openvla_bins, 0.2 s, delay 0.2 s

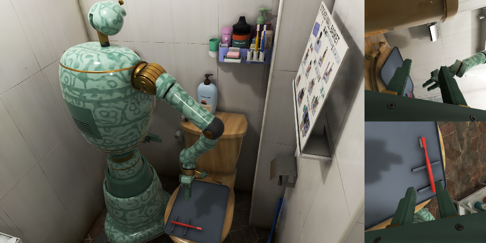R 30 381 1291, -1 99 15, -28 14 -95, 32. L -149 107 1579, 91 19 -36, -25 -45 -86, 45. Base. Camera 1228, -7 -80 -60

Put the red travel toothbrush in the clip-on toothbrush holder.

120 148 132 130 127 131 74 128 128 128 128 128 128 104 128 128 128
